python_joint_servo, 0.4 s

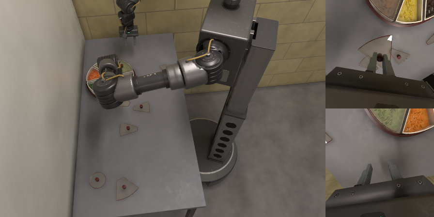R joints 88 13 -121 69 -60 8 36, 600 -180 125, 0 0 -100, 92 39 0, 44. L joints 80 32 -105 99 -71 -11 -66, 492 235 122, 0 0 -100, -67 -74 0, 16. Torso joints 914. Base. Camera 33 919 1257, 17 -52 -84, -95 -30 0
right.servo_j([1.536, 0.231, -2.105, 1.208, -1.046, 0.148, 0.623])
right.gripper.move(0.044)
left.servo_j([1.404, 0.557, -1.835, 1.725, -1.245, -0.196, -1.149])
left.gripper.move(0.016)
torso.move(0.914)
base.move(0.000, 0.000, 0.000)

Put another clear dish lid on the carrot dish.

right.servo_j([1.535, 0.232, -2.105, 1.209, -1.046, 0.147, 0.623])
left.servo_j([1.458, 0.236, -1.922, 1.295, -1.177, -0.010, -1.806])
left.gripper.move(0.000)
